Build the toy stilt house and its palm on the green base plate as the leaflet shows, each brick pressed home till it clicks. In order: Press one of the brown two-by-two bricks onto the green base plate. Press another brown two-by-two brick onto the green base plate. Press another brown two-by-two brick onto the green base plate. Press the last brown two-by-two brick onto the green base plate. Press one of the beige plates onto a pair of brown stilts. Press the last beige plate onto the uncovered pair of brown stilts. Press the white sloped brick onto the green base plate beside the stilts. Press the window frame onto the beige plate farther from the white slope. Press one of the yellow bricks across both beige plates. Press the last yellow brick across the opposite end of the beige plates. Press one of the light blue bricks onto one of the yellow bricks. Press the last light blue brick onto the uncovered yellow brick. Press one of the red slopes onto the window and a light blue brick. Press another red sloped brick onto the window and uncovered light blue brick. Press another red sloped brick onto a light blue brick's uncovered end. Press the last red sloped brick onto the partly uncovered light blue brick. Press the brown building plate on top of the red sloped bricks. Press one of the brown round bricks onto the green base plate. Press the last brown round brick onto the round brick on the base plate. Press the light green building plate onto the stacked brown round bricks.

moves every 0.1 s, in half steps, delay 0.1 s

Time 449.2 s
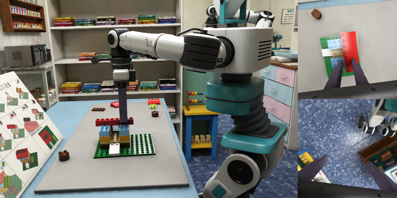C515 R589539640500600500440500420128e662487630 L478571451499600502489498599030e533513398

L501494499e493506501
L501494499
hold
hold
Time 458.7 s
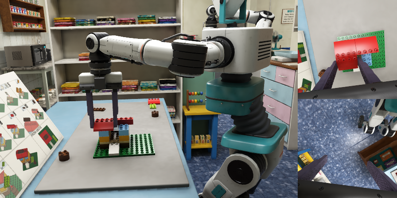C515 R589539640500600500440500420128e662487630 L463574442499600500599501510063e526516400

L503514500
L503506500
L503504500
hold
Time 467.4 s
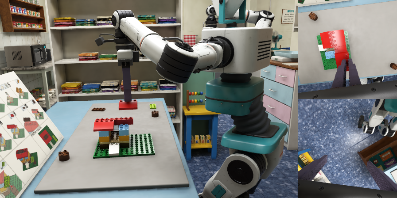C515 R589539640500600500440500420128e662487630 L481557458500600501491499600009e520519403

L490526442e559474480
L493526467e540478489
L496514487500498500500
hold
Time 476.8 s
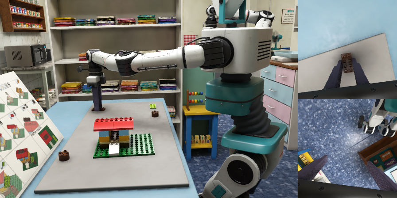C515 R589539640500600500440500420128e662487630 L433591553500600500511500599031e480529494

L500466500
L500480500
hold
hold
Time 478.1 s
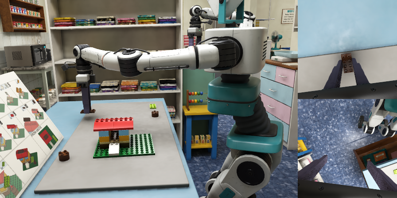C515 R563539635500600500457500410128e637486640 L428585518500600500491500600031e486526470

R501500501 L501500501499500499500
R504500501 L501500504
hold
R500500500
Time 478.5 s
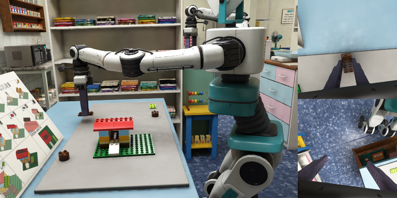C515 R559539634500600500460500408128e632487641 L428585512500600500487500599031e487525467

hold
hold
hold
L513492482
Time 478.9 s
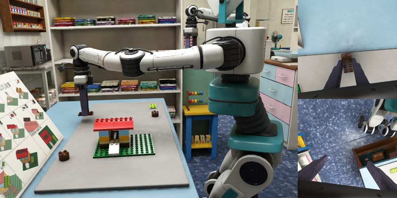C515 R559539634500600500460500408128e632487641 L428585512500600500487500599031e487525467

L527482459
L541474436
L551470424
L555466417500502497500
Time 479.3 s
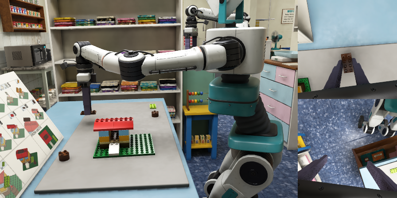C515 R559539634500600500460500408128e632487641 L435581502499600500487500599031e488526454

L557464415
L558464414
L558466414500502497500
L557466415
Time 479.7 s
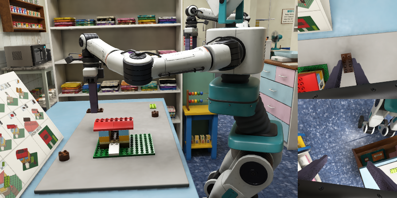C515 R559539634500600500460500408128e632487641 L447573484499600500488500599031e494526432

L557464415
L557466415
L558470414500502497500
L557478412
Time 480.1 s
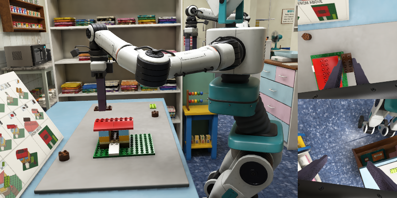C515 R559539634500600500460500408128e632487641 L459566466499600500489500599031e505523414

L555486417
L543506435
L527522459
L514520480
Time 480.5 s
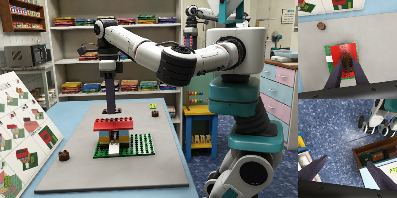C515 R559539634500600500460500408128e632487641 L469565450500600500489500599031e519521400

hold
hold
hold
L496512501500502500500
L496522501
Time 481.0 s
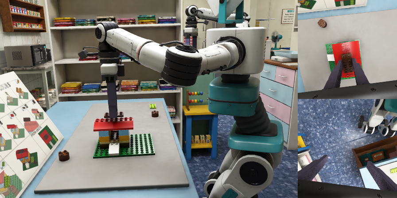C515 R559539634500600500460500408128e632487641 L471567448500600500490500599031e522520398

L501516501
L506504500
L500500500
L496500499
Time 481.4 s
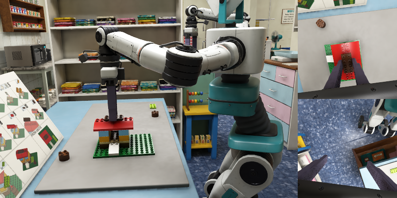C515 R559539634500600500460500408128e632487641 L470569449500600500491500600031e523520398

L499500501
L503502503
L503504503
L500510500500500500500
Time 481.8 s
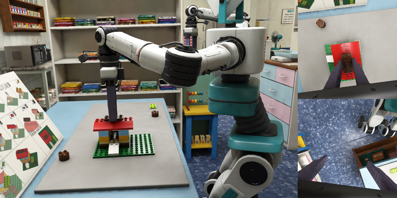C515 R559539634500600500460500408128e632487641 L470569449500600500490500600031e522521398

L500522500
L500532500
L500534500
L500526500
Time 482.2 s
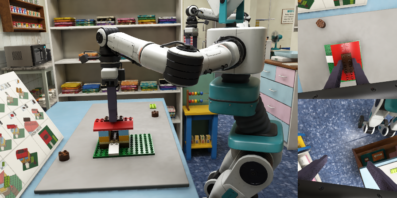C515 R560539634500600500460500408128e632487641 L470570449499600500490500600032e523521398

L500514500
L500504500
L500502500
hold
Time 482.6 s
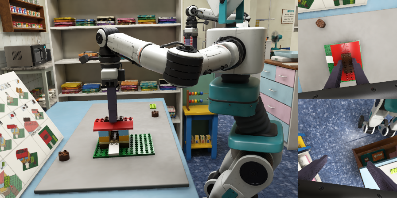C515 R559539634500600500460500408128e632487641 L470570449499600500490500600031e523521398

hold
hold
L500502500500500497517
hold
hold
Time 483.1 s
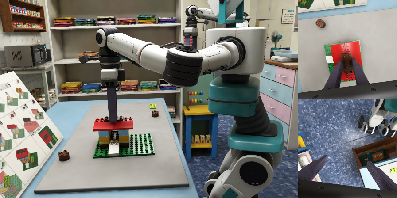C515 R559539634500600500460500408128e632487641 L470570449500600500490500600031e523521398

L500502500500500500500
hold
hold
L500496500
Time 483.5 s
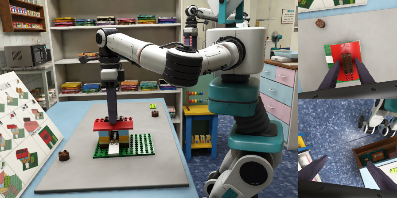C515 R559539634500600500460500408128e632487641 L470571449499600500490500600048e523521398

L500478500
L493462496500498500500
L470462479500490500500
L448472462500480500500
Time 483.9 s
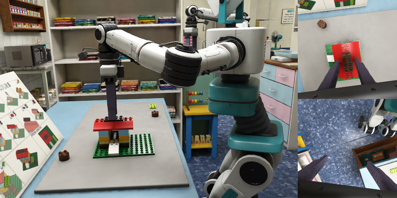C515 R559539634500600500460500408128e632487641 L469566448500600500490500599048e522520398

L434490450500472500500
L429506449500470500500
L428516448497468500500
L429522449499466501500
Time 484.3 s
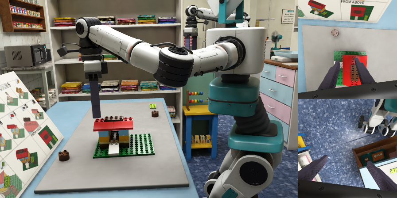C515 R559539634500600500460500408128e632487641 L458563440500600501474499597048e517521402

L432530449499466501500
L435540452499466501500e475502523
L442552459497468503500
L452560466497470503500
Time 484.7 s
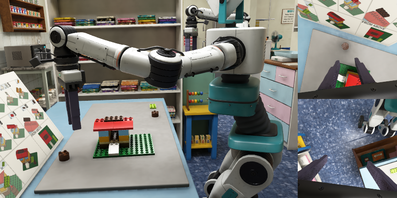C515 R559539634500600500460500408128e632487641 L442570428501600501448500586048e511522407

L469562477499478501500
L484552487500488503500
L494530494
hold
